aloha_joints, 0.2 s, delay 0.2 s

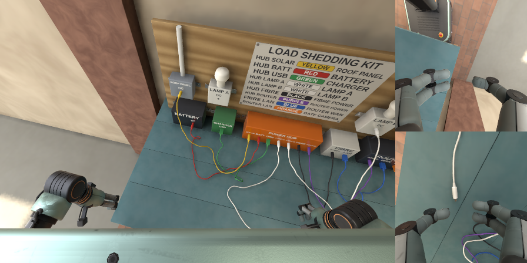R joints -48 49 118 34 -64 9, 191 -387 58, 0 0 -100, 97 24 0, 36, tips 0 -27 129, 12 26 131, -12 26 131. L joints -31 31 118 27 -85 -75, 262 340 77, 0 0 -100, 0 100 0, 36, tips 0 27 129, 12 -26 130, -12 -26 130. Torso joints 910. Base. Head 0 58. Camera 119 0 817, 52 0 -85, 0 -100 0
[-0.533, 0.549, 2.066, 0.470, -1.475, -1.318, 0.29, 0.000, 0.027, 0.129, 0.012, -0.026, 0.130, -0.012, -0.026, 0.130, -0.830, 0.848, 2.059, 0.601, -1.110, 0.155, 0.29, 0.000, -0.027, 0.129, 0.012, 0.026, 0.131, -0.012, 0.026, 0.131, 0.910, 0.000, 0.000, 0.000, 0.001, 1.020]

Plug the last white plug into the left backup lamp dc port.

[-0.539, 0.560, 2.067, 0.479, -1.465, -1.313, 0.29, 0.000, 0.027, 0.129, 0.012, -0.026, 0.130, -0.012, -0.027, 0.130, -0.837, 0.850, 2.067, 0.595, -1.109, 0.163, 0.29, 0.000, -0.028, 0.130, 0.012, 0.027, 0.131, -0.012, 0.026, 0.131, 0.910, -0.005, 0.006, 0.000, -0.001, 1.018]
